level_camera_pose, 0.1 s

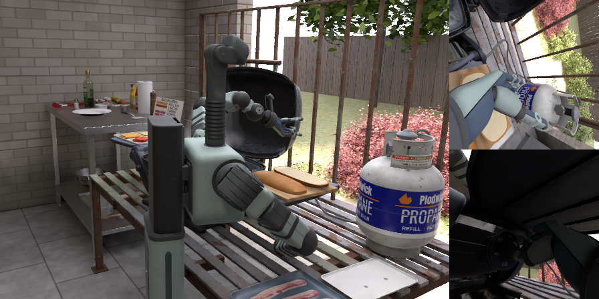R 172 592 1617, -54 9 84, 41 -85 35, 18, tips 13 25 103, 18 56 105, 3 57 105, -10 59 102. L 309 304 1659, 99 -2 -17, -12 -77 -63, 61, tips 13 10 103, 13 -89 104, 5 -36 62, -8 -34 55. Base. Camera 772, 1 24 97, 100 -2 0
R543648654446509584541415535018t500500500i500500500m500500500r500500500 L577576665599498483488423437061t500500500i500500500m500500500r500500500 B500500500

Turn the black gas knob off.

R543648654446509584541416535027t499494502i500503501m500503500 L577576665599498483488424437061t500500501
